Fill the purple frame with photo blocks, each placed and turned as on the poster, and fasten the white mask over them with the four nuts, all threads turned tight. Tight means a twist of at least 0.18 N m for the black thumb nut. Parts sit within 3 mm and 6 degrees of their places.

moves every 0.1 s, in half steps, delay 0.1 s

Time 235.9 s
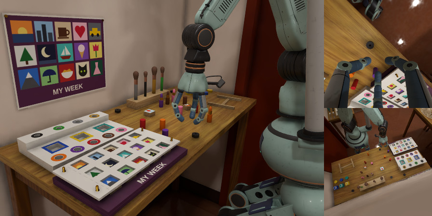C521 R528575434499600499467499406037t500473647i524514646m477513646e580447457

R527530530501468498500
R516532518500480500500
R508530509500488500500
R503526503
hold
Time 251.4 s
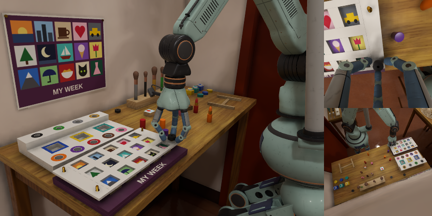C521 R512582413501600500594499534032t500476647i521512646m480512646e563457445

hold
R499500502t500505500i497498500m504498500
R500500503500500500500
Rt500505500i496498500m504498500
R500500500500508500500t500505500i496498500m504498500
R500500500500550500500t500503500i496498500m504497500
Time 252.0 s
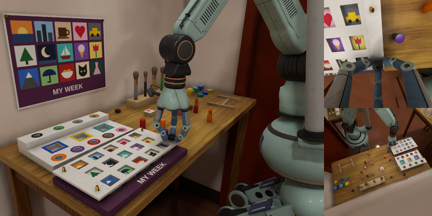C521 R512582414501600500594500535025t500480647i519511646m483510646e563457445

R500500500500594500500t500500499i496498500m499500500
R500502500498612499500t500503499i499499500m502497499
R500502500498618499500t500507497i494497497m507495496
R499500502500618500500t500511496i490495495m512491494
R500500500500618500500t500511495i488494493m513490492
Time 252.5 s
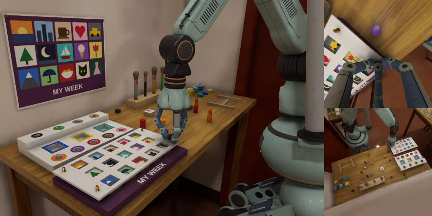C521 R512582414501600499589499455021t500482647i516509647m484511647e563457445

R500500500498618499500
R500500500498618499500m512490493
R500500500500618500500m511490494
R500500500500618500500t500509496
R499500502498618499500
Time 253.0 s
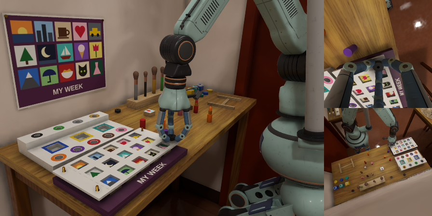C521 R512582414500600500499500400019t500483646i516509646m485511646e564457445

R499500502498620499500
R497500500500618500500
R498500499500618500500
R499500502497618500500
R499500502497618500500
